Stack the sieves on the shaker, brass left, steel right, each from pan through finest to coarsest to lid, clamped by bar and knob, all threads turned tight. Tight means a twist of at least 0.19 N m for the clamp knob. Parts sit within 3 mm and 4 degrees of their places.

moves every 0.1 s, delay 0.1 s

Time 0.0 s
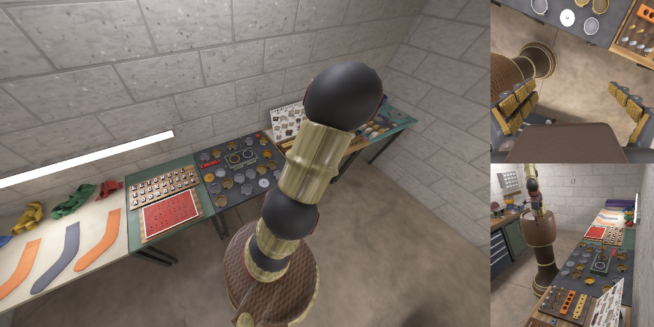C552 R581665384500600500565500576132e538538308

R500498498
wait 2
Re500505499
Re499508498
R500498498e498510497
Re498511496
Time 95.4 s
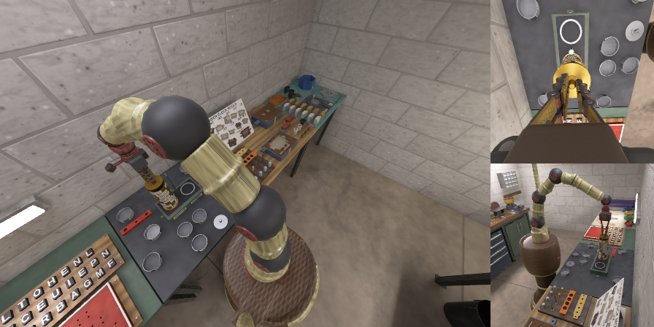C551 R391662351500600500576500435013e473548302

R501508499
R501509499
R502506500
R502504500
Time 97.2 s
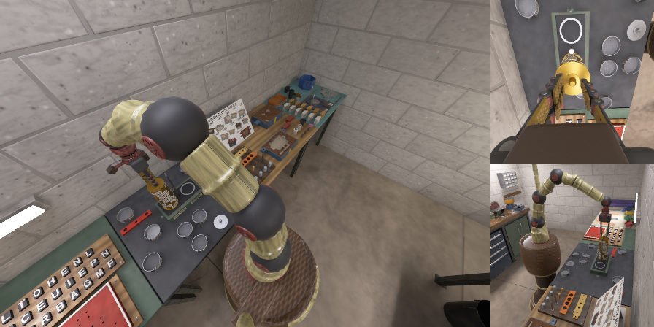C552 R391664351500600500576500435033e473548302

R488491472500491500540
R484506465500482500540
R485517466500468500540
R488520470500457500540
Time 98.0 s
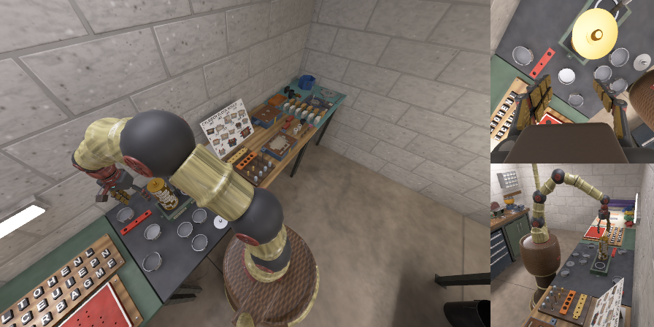C551 R380670328500600500599500513088e466550295

R495528484500450500500
R496530487500450500500
R497530489500449501500
R498531491499449501500
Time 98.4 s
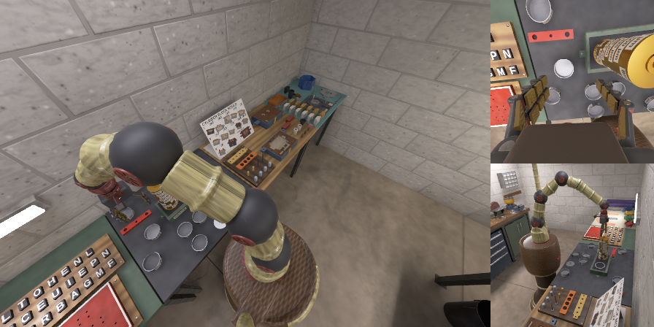C551 R377682321501600500563499578096e460555294

R499531492499450501500
R499532493500450501500
R500532494500450501500
R500533494500451500500
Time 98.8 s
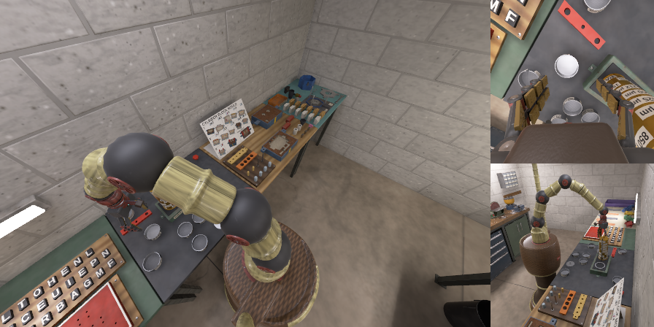C551 R375697317500600500491500600096e454561294

R499535494500455501500
R500538493500461501500
R500535494500475501500
R500528495500488501500
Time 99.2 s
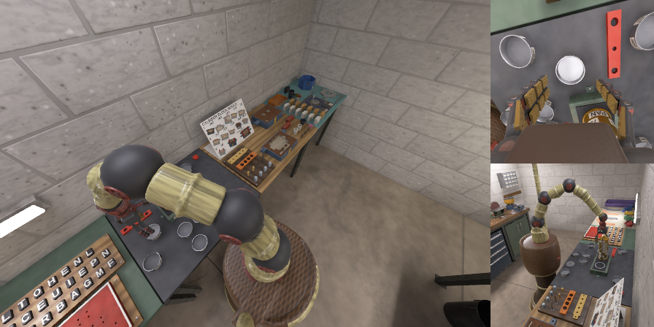C551 R375713315500600500431500572096e446569294

R501519496
R501511497
R501504499500500500500
hold
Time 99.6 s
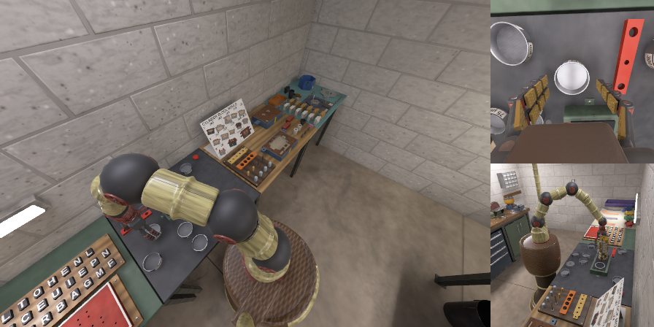C551 R374723313500600500423500564096e442575295

hold
hold
R502507500
R502516500500501500473
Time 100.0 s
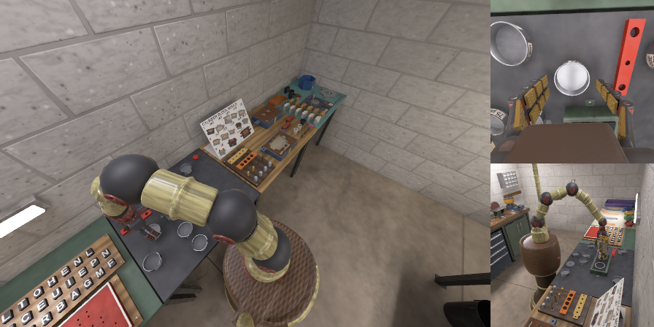C551 R374724313500600500423500564096e442576295

R502520500
R500515501500500501500
R502508500
hold
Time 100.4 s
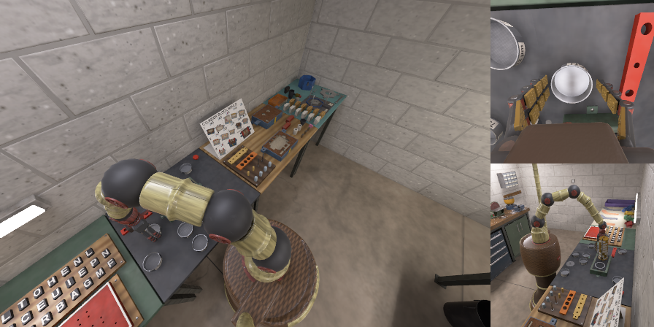C551 R374732313500600500424500565095e439581296

hold
hold
hold
hold
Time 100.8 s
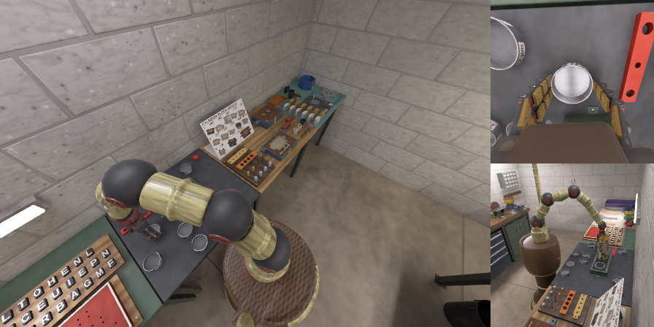C551 R374732313500600500424500565079e438581296

hold
R501489500
R503478501
R511467503
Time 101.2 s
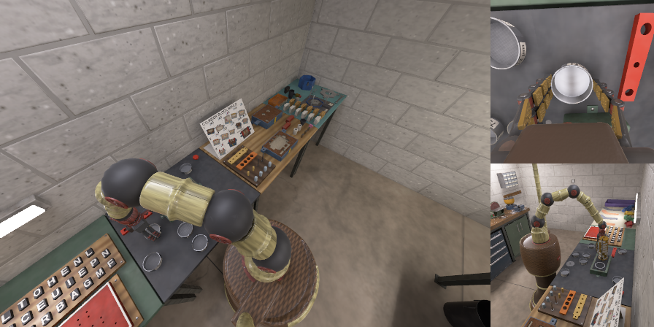C551 R375730313500600500424500564079e439580295

R522463505
R534467508
R543474511
R548482515
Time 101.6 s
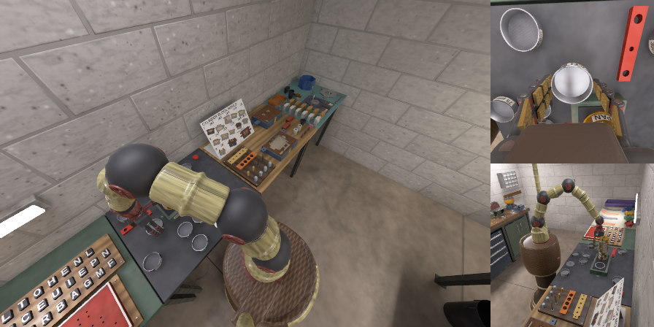C551 R385716316499600500424499564079e449568295

R548486517
R548491520
R546492524
R543494530
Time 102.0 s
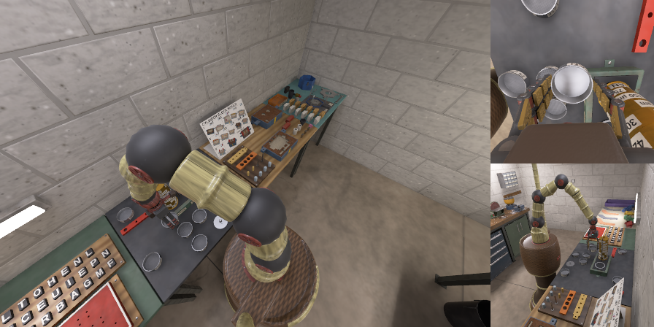C551 R405711323499600500424499564079e462559298

R538496535
R531498542
R525499546
R520500549
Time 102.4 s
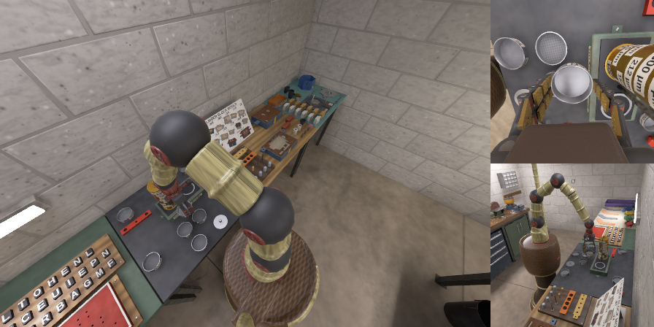C551 R418710337499600499424500564079e471556305

R516501550
R507500551
R498500550
R486499543
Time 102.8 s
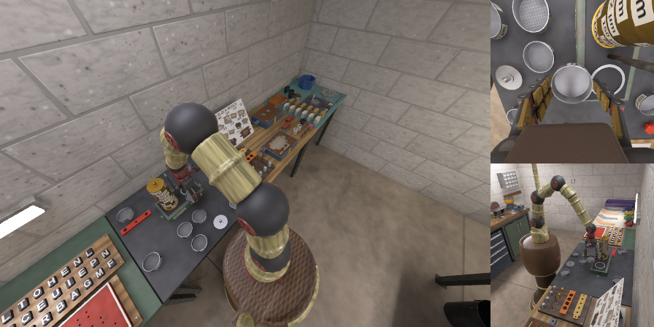C551 R425711357500600499424500564079e473559315

R476499534
R473499522
R476498513
R483498507
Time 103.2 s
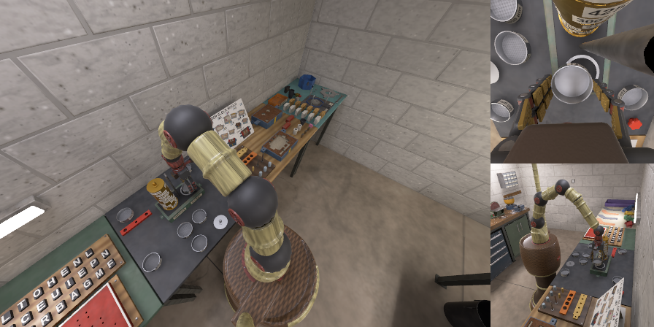C552 R416712372501600499424501565079e468565323

R490498504
R496498502
hold
hold
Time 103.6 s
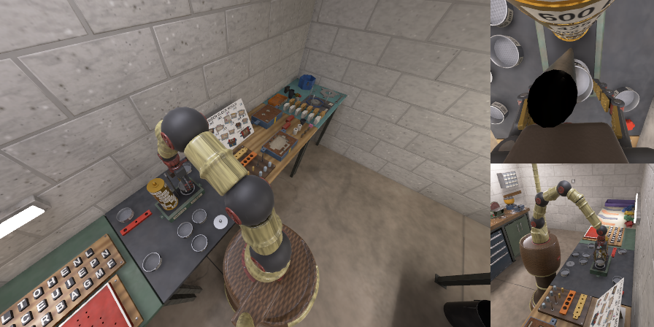C552 R411711374500600500424500564079e465567324

hold
hold
hold
R500498499
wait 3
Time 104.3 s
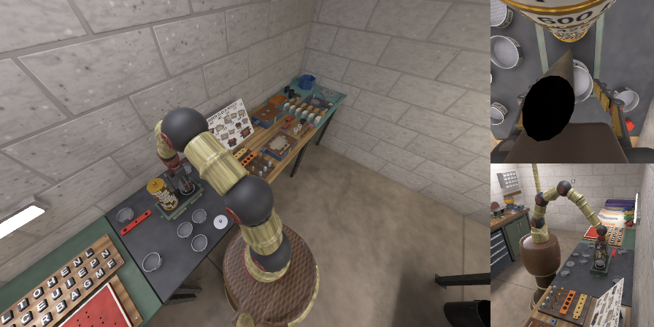C552 R411712374500600500424500565079e465567324

R502505500
R502511500
R501513499
R501509499
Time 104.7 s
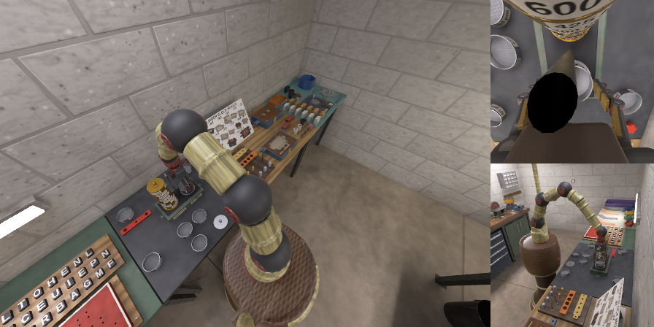C552 R411715374500600500424500565079e464569325

R501506499
R502504500500500500517
R501502500
hold
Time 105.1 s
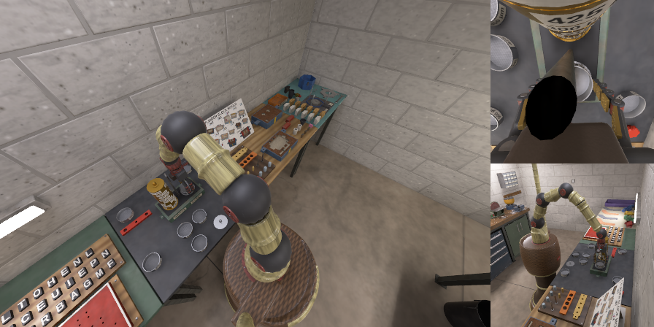C552 R411718374500600500424500565079e463571326

hold
hold
hold
hold
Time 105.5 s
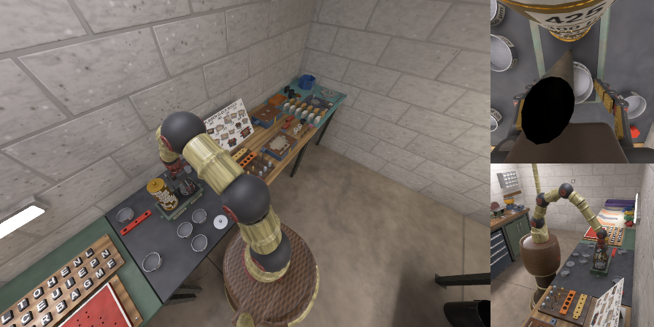C552 R411719374500600500424500565090e463572326

hold
hold
hold
R502489500
R503480499
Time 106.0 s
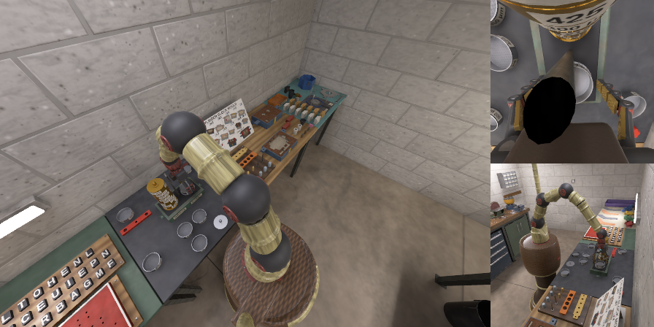C552 R411719374500600500424500565096e463571326

R512475496
R523476491
R532482482
R536490473
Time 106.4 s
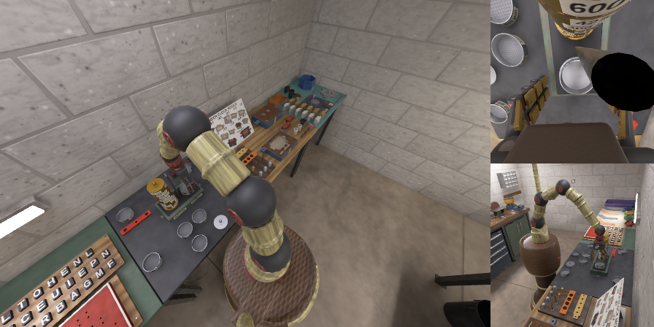C552 R416710372500600500424500565096e469564322

R532499463
R524505457
R518510453
R514511452
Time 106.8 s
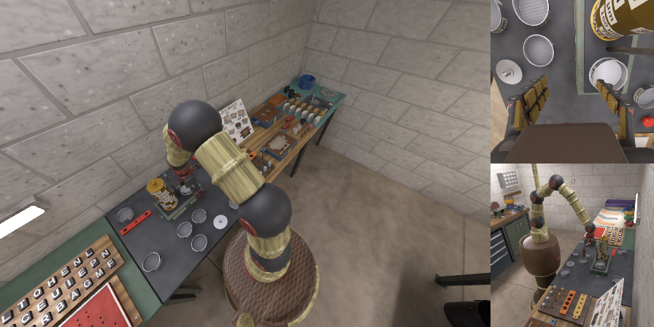C552 R428709358500600501424499565096e475557314

R512511452
R512511452
R513510452
R513510452
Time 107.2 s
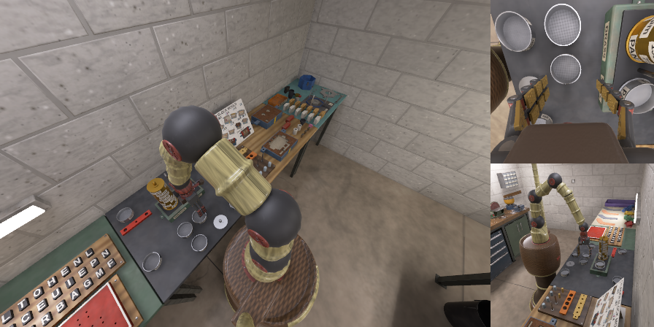C551 R433714337500600501424500565096e476555305

R512510452
R512511453
R511509457
R511508461
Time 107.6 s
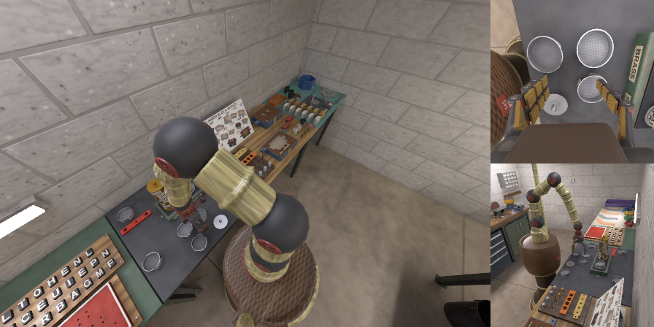C551 R438720316500600501424499565096e475555297

R509506469
R507505475
R504503483
R503501489
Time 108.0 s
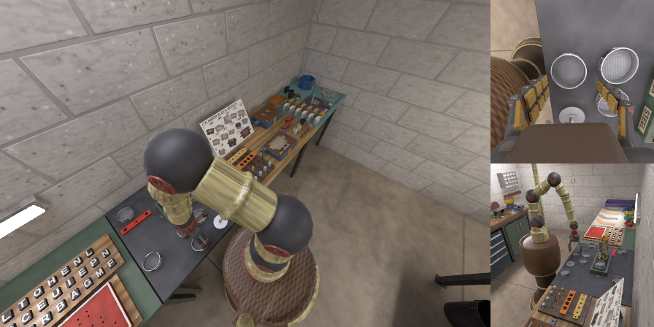C551 R441723303500600501424500565096e473555290

R502500495
hold
hold
hold
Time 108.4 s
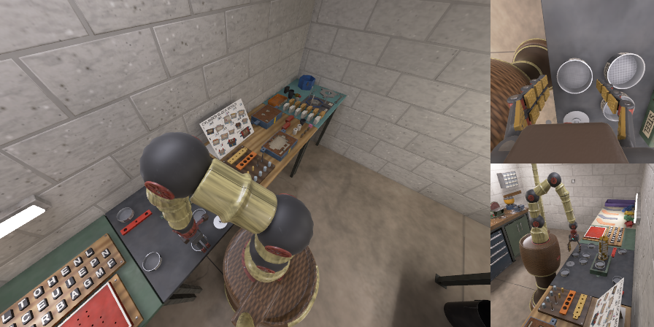C551 R442724299500600500424500564096e473556289

R498502500
R495507500
R496514500
R499517500500500500473
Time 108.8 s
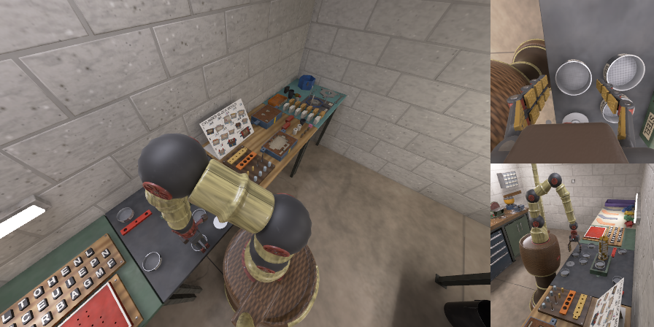C551 R440726299500600500424500565096e471557290

R500514500
R501508500
R502503500
hold
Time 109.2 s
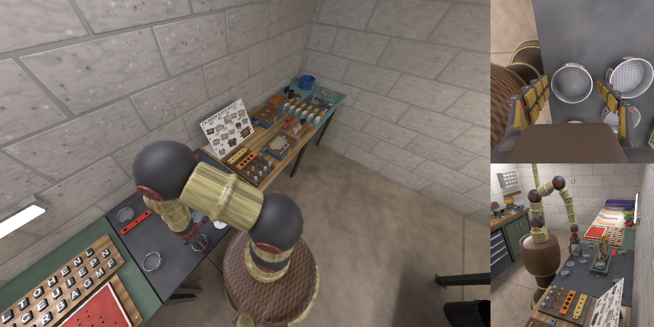C551 R440732299501600500424501565095e466562291

hold
hold
hold
hold
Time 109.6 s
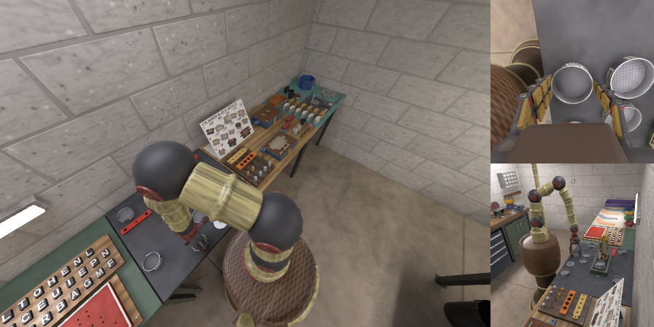C551 R440732299500600500424500565080e465562291

R501489500
R501479503
R500471513
R499469525
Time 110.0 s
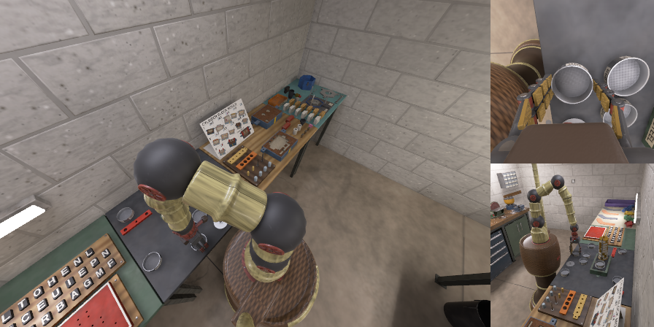C551 R440730299500600500424500565079e469559290

R497471538
R498477546500500500500
R500484550
R502488551
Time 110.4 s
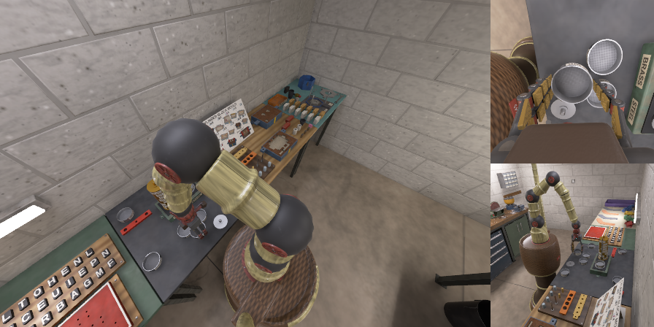C551 R439718312500600499423500564079e477553296

R503489551
R502487551
R497484550
R491483549
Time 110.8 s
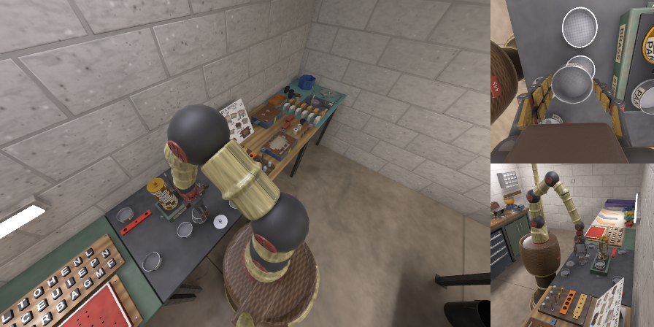C551 R439712335500600499424501564079e481552304

R485484547
R479486545
R473490542
R469494539
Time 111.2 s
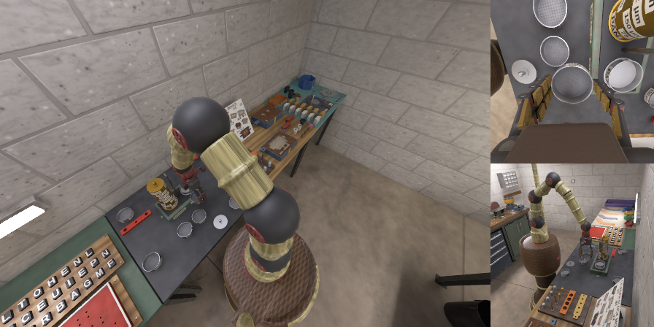C551 R432706356500600499424501564079e479554312

R467498532
R468501525
R472502517
R478502512
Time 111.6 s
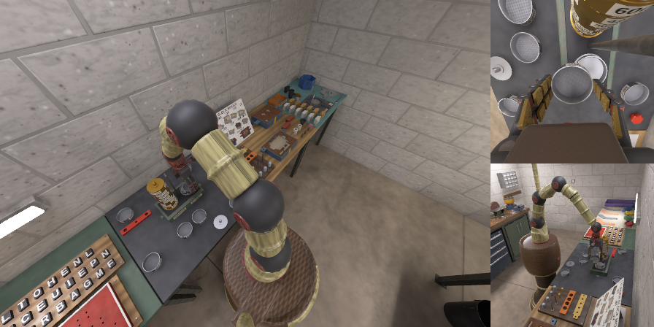C552 R420705369501600499424501565079e471561320

R485501508
R491501505
R496500502
R500499500
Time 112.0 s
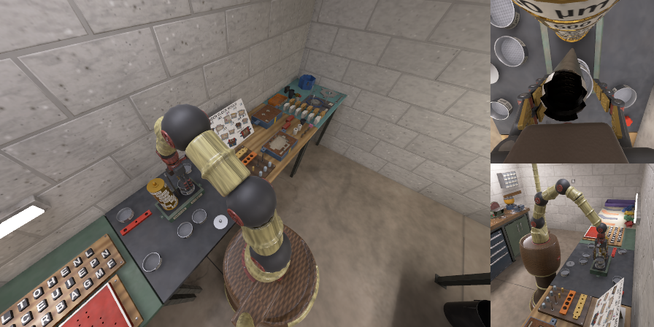C552 R411707374500600500424500564079e467565322

hold
hold
R502504500
R502509500
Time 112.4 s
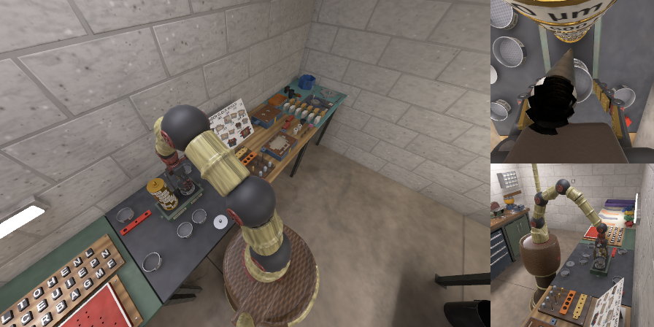C552 R411707374500600500424500565079e467565322

R501510500
R501506500
R501504499
R502503499500500500517
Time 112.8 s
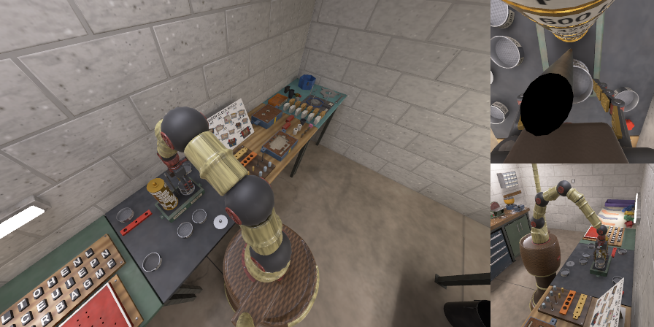C552 R411711374500600500424500565079e465567324

hold
R501500500
hold
hold
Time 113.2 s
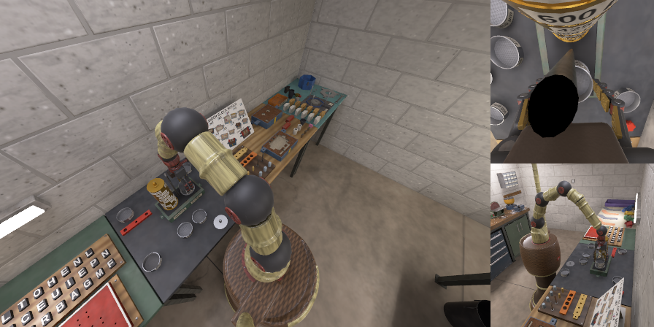C552 R411712374500600500424500565080e465568324

R501498500
hold
hold
hold
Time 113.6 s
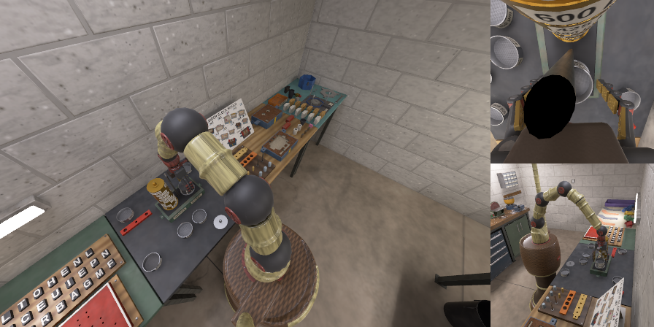C552 R411712374500600500424500565096e465568324

hold
R501489500
R501479502
R498473512
R495475523
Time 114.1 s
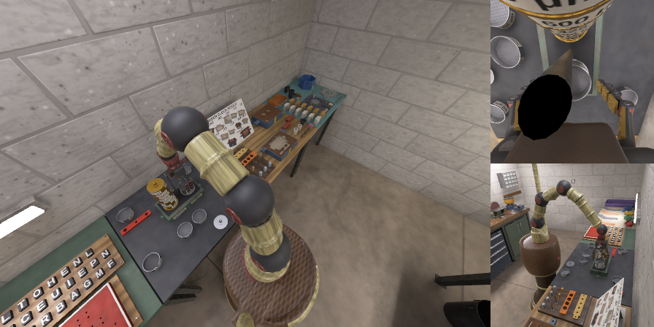C552 R411708374500600500424500565096e466566323

R491482537
R488492546
R487504549
R487513547
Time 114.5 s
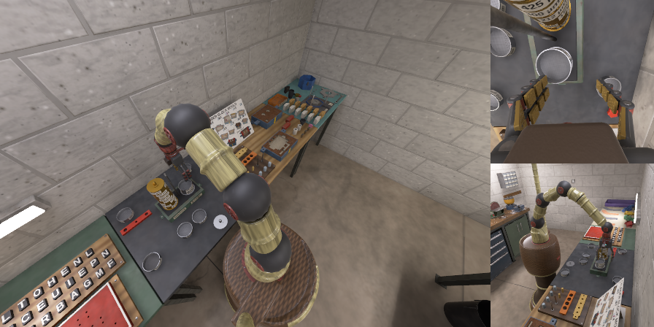C551 R407701387500600500424501565096e465569330

R487522542
R487527537
R489531531
R490530526
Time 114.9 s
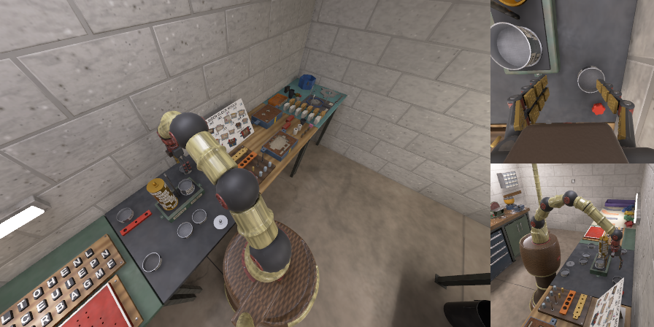C552 R401710408501600499424502565096e459584341

R492525520
R494519515
R495513510
R497508506
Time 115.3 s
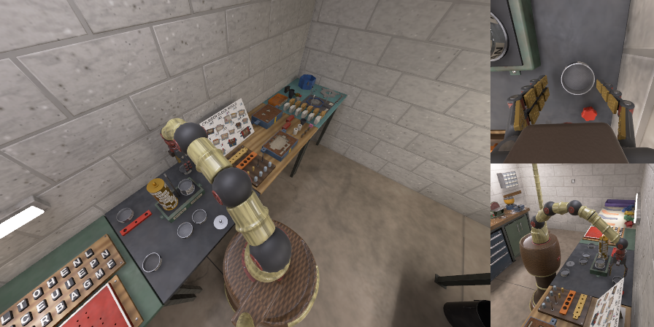C552 R397722417501600499424501565096e456599348

R499503502
hold
hold
hold
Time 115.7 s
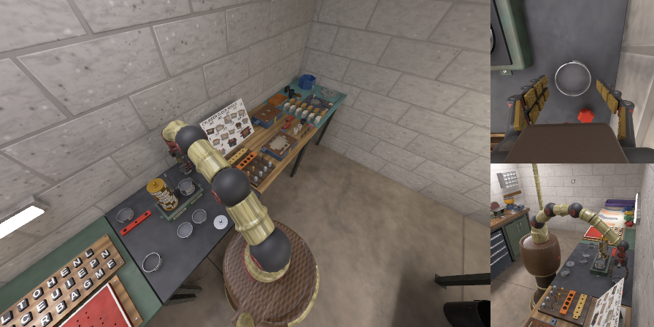C552 R396725419500600499424501565096e455602350

hold
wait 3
R500498498
hold
R501498499
